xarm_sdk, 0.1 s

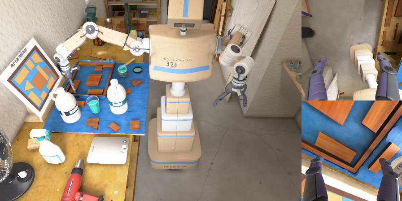R 93 -756 87, 0 0 -100, 89 46 0, 126, tips 0 -81 143, 0 80 144. L 470 199 284, 0 0 -100, 0 -100 0, 126, tips 0 75 146, 0 -74 147. Base. Camera 1181 -162 1056, -69 -3 -72, -2 100 -3
right.set_servo_cartesian([92.8, -756.1, 86.6, 180.0, 0.0, 117.1])
right.set_gripper_position(850)
right.move_thumb(0.0, -81.1, 142.9)
right.move_index(0.0, 79.7, 143.7)
left.set_servo_cartesian([470.1, 198.8, 284.3, -179.9, 0.2, -0.1])
left.set_gripper_position(850)
left.move_thumb(0.0, 74.5, 146.0)
left.move_index(0.0, -74.1, 146.5)
base.move(0.0, 0.0, 0.0)

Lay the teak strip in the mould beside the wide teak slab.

right.set_servo_cartesian([116.3, -749.9, 87.6, 180.0, 0.0, 129.6])
right.move_thumb(0.0, -81.2, 142.9)
right.move_index(0.0, 80.0, 143.8)
left.set_servo_cartesian([470.0, 198.7, 284.3, -179.9, 0.2, -0.1])
base.move(0.1, 0.0, 0.0)
